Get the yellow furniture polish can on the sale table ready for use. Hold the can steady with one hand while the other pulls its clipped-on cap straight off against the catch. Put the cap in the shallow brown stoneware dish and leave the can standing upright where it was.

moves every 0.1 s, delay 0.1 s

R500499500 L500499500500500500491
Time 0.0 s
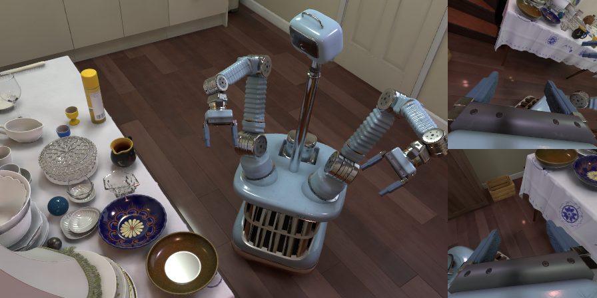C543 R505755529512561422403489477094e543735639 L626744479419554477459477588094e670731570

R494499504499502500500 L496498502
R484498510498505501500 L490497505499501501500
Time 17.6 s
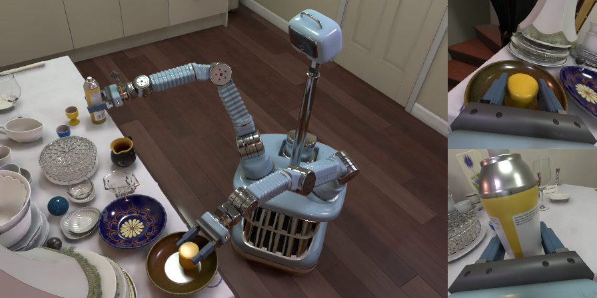C543 R370752584408517466465500594065e502737624 L479760417428526435433500574060e576773506

L501502500e503511490
L497502504e497499504
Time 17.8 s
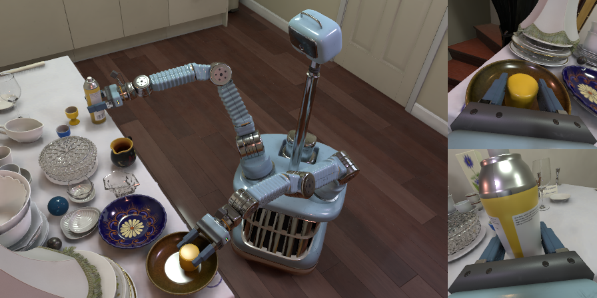C543 R370752584408517466465500594065e502737624 L479761416428526435433500574060e576776504

L497503505e488486524
L503498500500500500500e501502498
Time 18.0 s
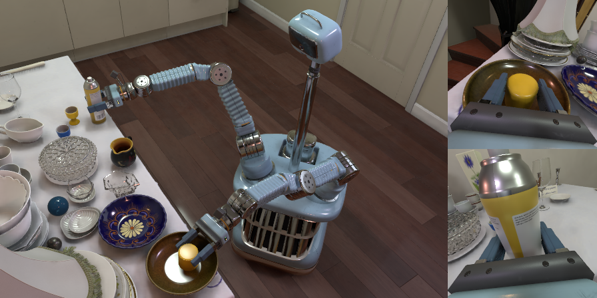C543 R370752584408517466465500594065e502737624 L478761417428525436433501575060e576776504

L506498497
hold
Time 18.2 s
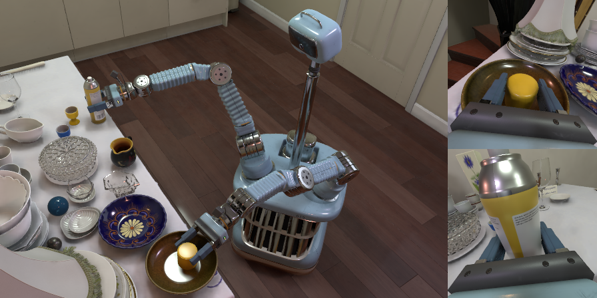C543 R370752584408517466465500594065e502737624 L478761417428526435433501575060e575775506

hold
hold
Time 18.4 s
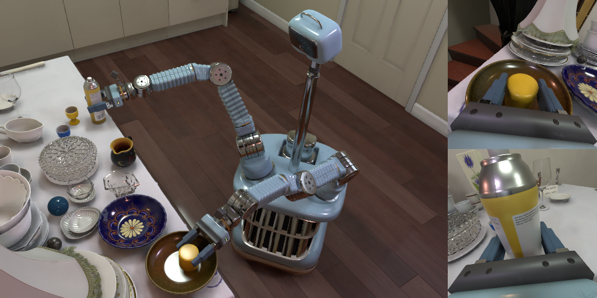C543 R370752584408517466465500594065e502737624 L479761416428525435433501575060e576777503

hold
R502498501500500500526 L502498501500500500525
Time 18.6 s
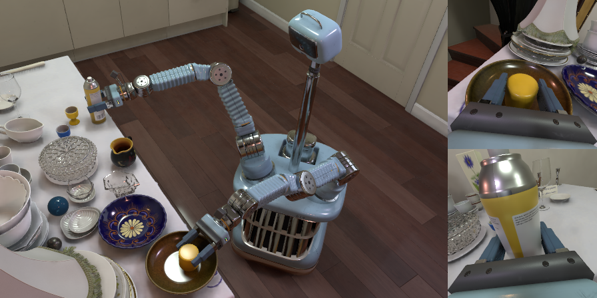C543 R370752584408517466465500594065e502737624 L479761416428526435433500574060e576777503

hold
hold
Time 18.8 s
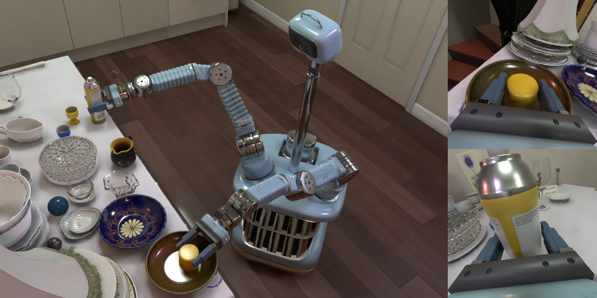C543 R370752584408517466465500594080e502737624 L479761416428526435433500575071e576777503

R501498500
R502498501 L502497500
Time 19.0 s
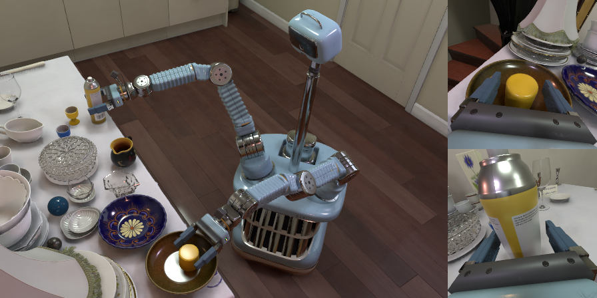C543 R370752584408517466465500594091e502737624 L479761417428526435433500575085e576777503

R508497502 L505493502500500501500e493478524
R514496505 L509492507
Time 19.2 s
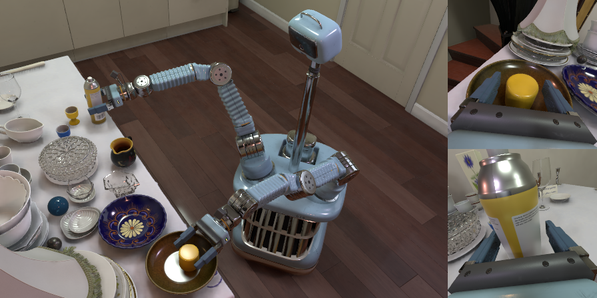C543 R370752584408518466465500594091e502737624 L479761416428526435433500575085e576776504

R520495508 L512491512
R531494511 L519487516
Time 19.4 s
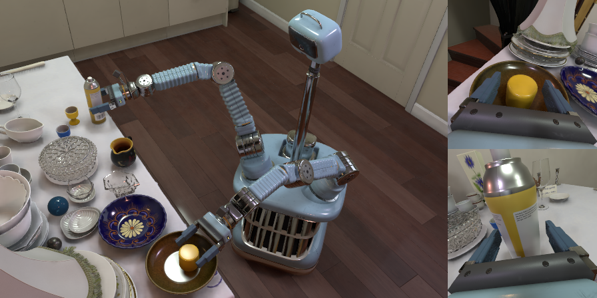C543 R373752585408518466465500594091e504736625 L481759418428525436434500575085e574769511

R543492514 L525481520
R547490516 L527479523
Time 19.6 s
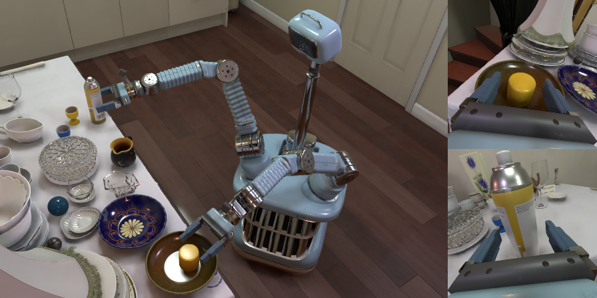C543 R380751587408517466465500594091e509736628 L484757421428525436433500575085e575761518

R543491513 L524483520
R531494509 L518487514
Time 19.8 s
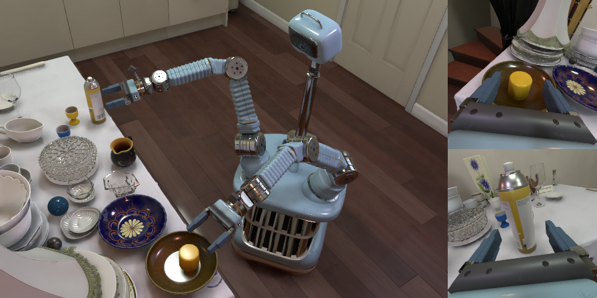C543 R389749591408517466466500594091e518734632 L489753426428525436433500575085e579752525

R521496506 L513490509
R511497503 L507494505
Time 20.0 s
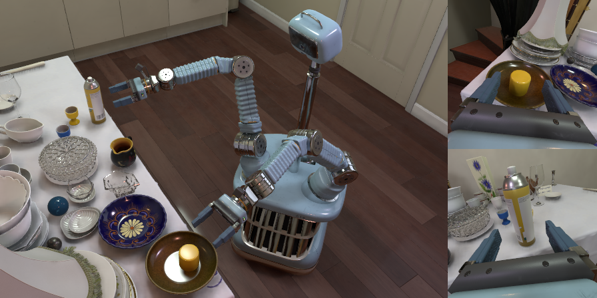C543 R394749593408517466465500594091e525733633 L492750428428525436433500575085e582747529

hold
L501498501
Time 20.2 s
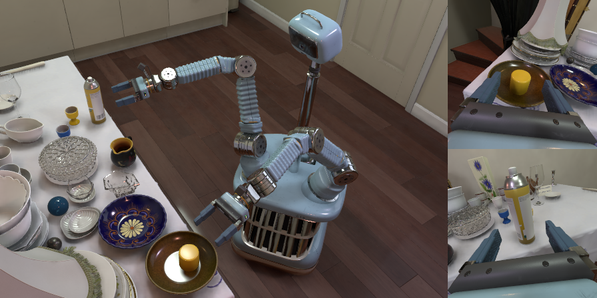C543 R396749593408517466465500594091e528733634 L493750429428525435433500575085e583745530

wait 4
R501498502
hold
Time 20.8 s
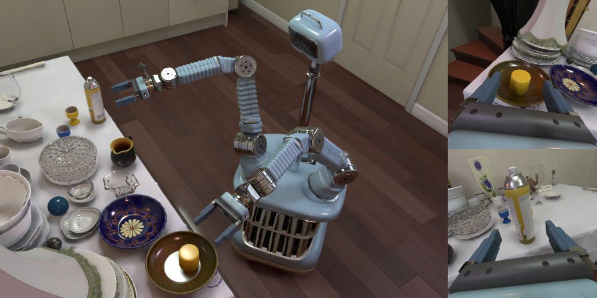C543 R396749593408518466465500594091e528733633 L493750429428525435433500574085e583745530

hold
hold
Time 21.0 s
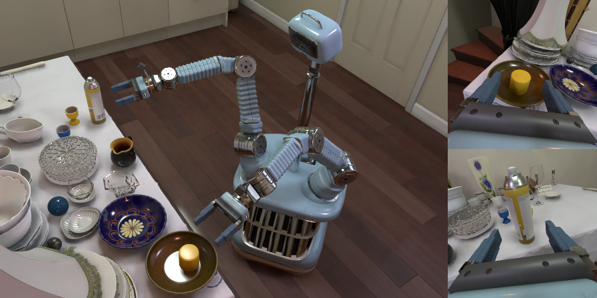C543 R396749593408518466465500594091e528733634 L493750429428525435433500574085e583745530

hold
hold
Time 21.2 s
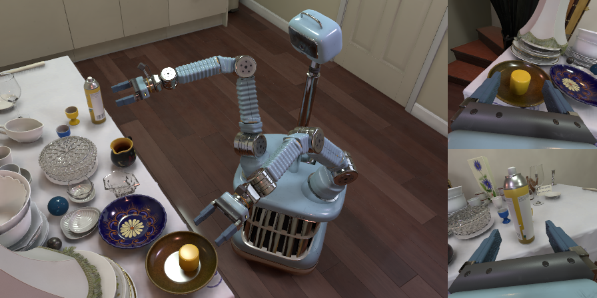C543 R396749593408518466465500594091e528733634 L493750429428525435433500574085e583745530

hold
hold
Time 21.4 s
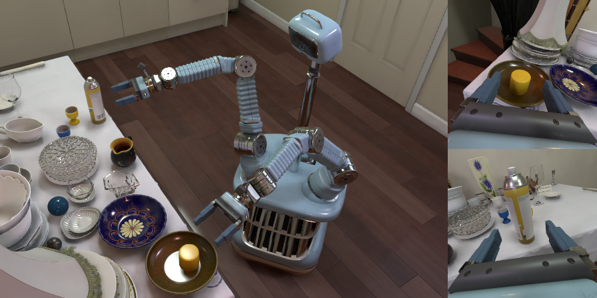C543 R396749593408518466465500594091e528733634 L493750429428525435433500574085e583745530

hold
hold
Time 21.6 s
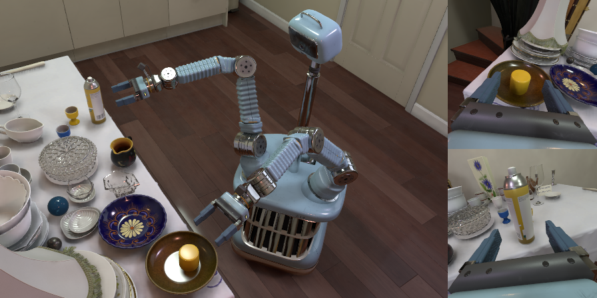C543 R396749593408518466465500594091e528733634 L493750429428525435433500574085e583745530

hold
hold
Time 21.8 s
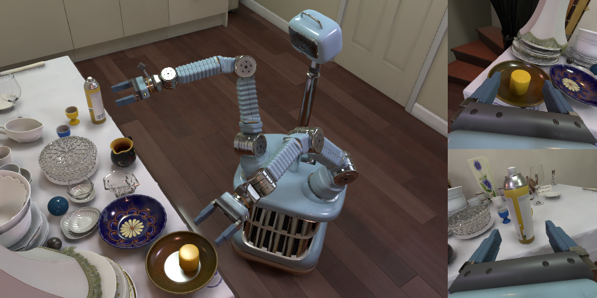C543 R396749593408518466465500594091e528733634 L493750429428525435433500574085e583745530

done
